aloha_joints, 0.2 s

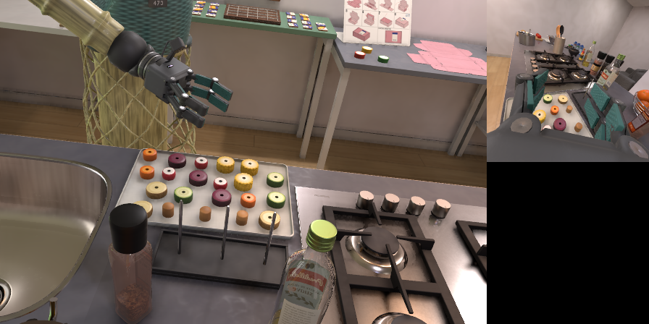R joints 120 41 38 122 -21 41 133, 805 -86 209, 83 50 -22, 52 -86 -1, 77. Torso joints 719. Base. Camera 1476 -419 592, -70 44 -56, 46 88 11
[2.100, 0.717, 0.667, 2.123, -0.366, 0.718, 2.329, 0.68, 0.719, 0.000, 0.000, 0.000]

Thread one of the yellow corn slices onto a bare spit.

[2.043, 0.751, 0.710, 2.087, -0.505, 0.640, 2.363, 0.68, 0.719, 0.000, 0.000, 0.000]
